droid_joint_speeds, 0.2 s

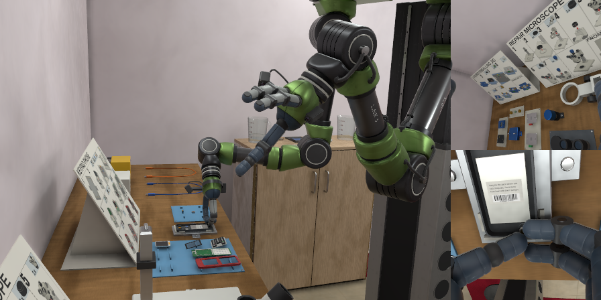R joints 27 -1 96 46 -100 85, 449 -309 17, 4 9 -99, -28 -96 -10, 0, tips 0 -8 129, 12 6 131, -12 5 130. L joints 16 29 116 20 -112 30, 703 348 432, 90 24 -37, -19 -55 -81, 126, tips 0 75 145, 12 -74 147, -12 -74 147. Torso joints 720. Base. Camera 1049 942 557, -45 -87 -21, -89 45 3

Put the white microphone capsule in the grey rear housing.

[0.00, 0.00, 0.00, 0.00, 0.00, 0.00, 1.00, 0.000, -0.010, 0.005, 0.000, 0.015, 0.005, 0.000, 0.011, 0.001, 0.00, 0.00, 0.00, 0.00, 0.00, 0.00, 0.00, 0.000, 0.000, 0.000, 0.000, 0.000, 0.000, 0.000, 0.000, 0.000, 0.000, 0.000, 0.000, 0.00]
